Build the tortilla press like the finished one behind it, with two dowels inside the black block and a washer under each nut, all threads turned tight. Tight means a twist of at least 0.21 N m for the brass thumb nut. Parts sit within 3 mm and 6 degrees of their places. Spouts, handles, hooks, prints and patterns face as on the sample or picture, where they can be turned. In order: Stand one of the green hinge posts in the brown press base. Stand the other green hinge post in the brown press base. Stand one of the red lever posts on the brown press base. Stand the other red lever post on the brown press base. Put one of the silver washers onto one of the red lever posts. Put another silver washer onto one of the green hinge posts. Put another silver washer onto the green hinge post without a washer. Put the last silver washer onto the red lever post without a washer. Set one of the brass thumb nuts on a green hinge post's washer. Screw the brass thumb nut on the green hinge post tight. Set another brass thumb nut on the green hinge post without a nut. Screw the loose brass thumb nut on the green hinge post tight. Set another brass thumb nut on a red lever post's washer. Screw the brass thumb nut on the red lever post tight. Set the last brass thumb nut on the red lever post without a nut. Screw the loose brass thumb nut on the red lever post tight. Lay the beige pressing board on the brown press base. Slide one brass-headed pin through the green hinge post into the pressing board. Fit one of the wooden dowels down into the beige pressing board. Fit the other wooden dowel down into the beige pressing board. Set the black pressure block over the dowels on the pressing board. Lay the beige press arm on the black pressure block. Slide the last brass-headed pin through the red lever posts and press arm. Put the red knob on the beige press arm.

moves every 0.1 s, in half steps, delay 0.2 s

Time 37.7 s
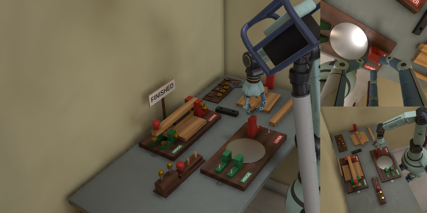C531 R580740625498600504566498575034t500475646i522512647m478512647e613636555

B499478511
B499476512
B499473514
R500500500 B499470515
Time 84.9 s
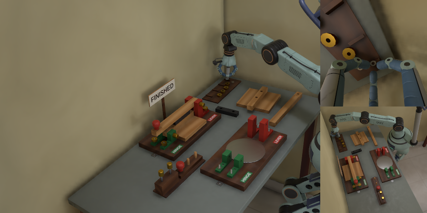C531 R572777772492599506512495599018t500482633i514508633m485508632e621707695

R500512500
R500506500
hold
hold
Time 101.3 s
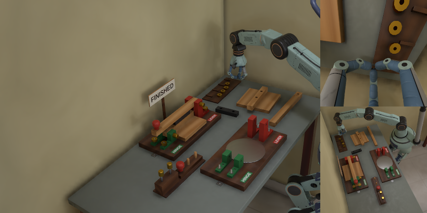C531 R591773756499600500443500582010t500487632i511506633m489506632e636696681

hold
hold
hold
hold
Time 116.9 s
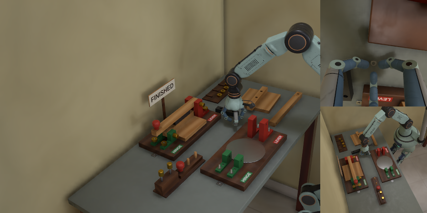C531 R566781660500600500413499451024t500480632i517510633m483510633e626664631

R499512502
R500506500
hold
hold
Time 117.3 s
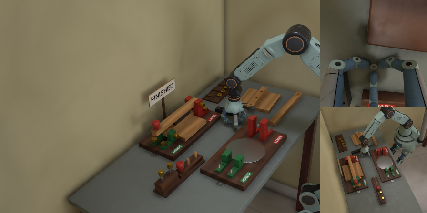C531 R566785660500600500413499451024t500480632i517510633m483510633e625666632

hold
Rt500505500i496497500m504498500
hold
Ri496497500m504498500
Rt500504500i496497500m504497500
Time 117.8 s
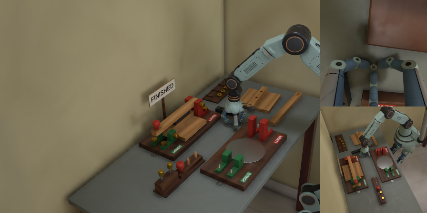C531 R566785659499600500413499451017t500484632i514508633m485509633e625666632

Ri496498500m504497500
Rt500504500i496498500m504498500
Rt500504500i496498500m502499500
Rt500501499i497499498m503499498
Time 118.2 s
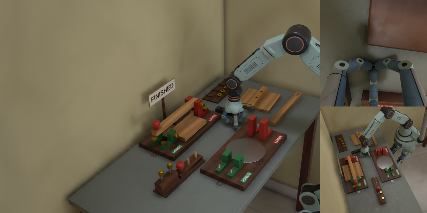C531 R566784659499600500413499451010t500487633i511506633m488507633e625666632

Rt500502497i495497496m505497496
hold
R500494500
R500478500
R500458500m505498497
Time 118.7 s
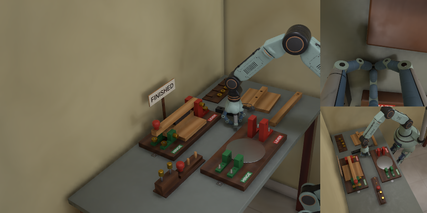C531 R566784659500600500413499451010t500487632i511506633m488506633e625665632

R503438499
R511422490
R524408477499498497500
R542408460499494497500
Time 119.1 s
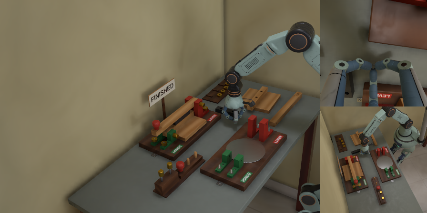C531 R566774659499600500413499451010t500487632i511506633m488506633e631659629

R560420446500490500500
R573438433500488500500
R582450427498486499500
R583466425498486499500
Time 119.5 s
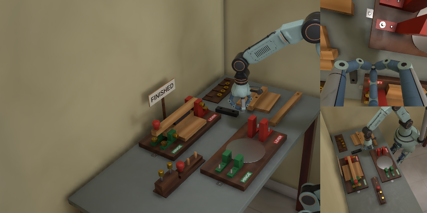C531 R577755649499600500415499447010t500487632i511506633m488506633e648646619

R583482425499488497500
R571510434499490497500
R553544451498494499500
R530564472498496499500
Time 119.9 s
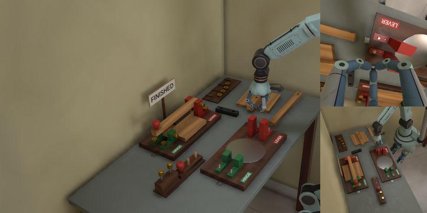C531 R595749633499600500421500439010t500487632i511506633m488506633e665638611

R513566487
R505558496
R503548499
R500532500
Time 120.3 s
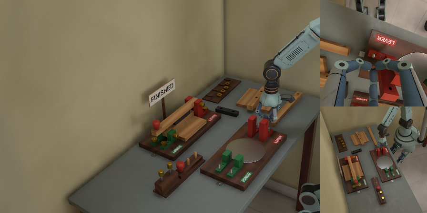C531 R601762628500600500422500437010t500487632i511506633m488506633e660640613

R500516500
hold
hold
R500500500
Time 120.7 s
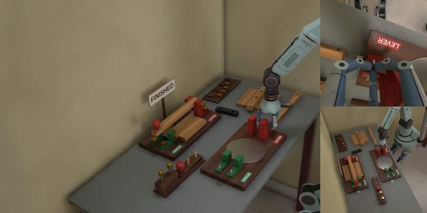C531 R601768628500600500422500437010t500487632i511506633m488506633e657641614

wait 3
R500504500
R500506500
R500506500
R500506500
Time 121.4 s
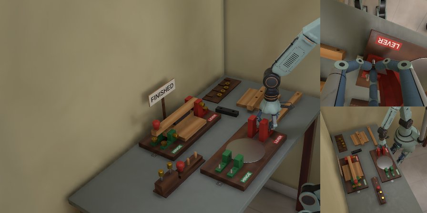C531 R601769628500600500422500437010t500487632i511506633m488506633e656641614

R500506500
R498508499
R500510500
R500510500
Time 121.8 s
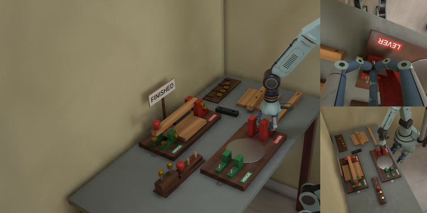C531 R601770628500600500422500437010t500487632i511506633m488506633e655642614

R500510500
R500512500
R500512500
R500510500
